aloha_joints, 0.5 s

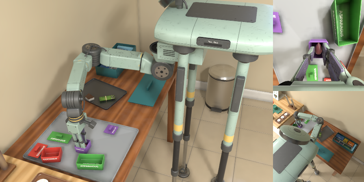R joints -9 99 -88 103 -81 90 -71, 470 436 49, 0 0 -100, -6 100 0, 24. Torso joints 566. Base. Camera -110 1132 961, 32 -74 -60, -93 -36 -5
[-0.154, 1.726, -1.539, 1.798, -1.413, 1.568, -1.247, 0.20, 0.566, 0.000, 0.000, 0.000]

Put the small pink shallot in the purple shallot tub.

[-0.158, 1.723, -1.545, 1.792, -1.412, 1.570, -1.250, 0.22, 0.566, 0.000, 0.000, 0.000]
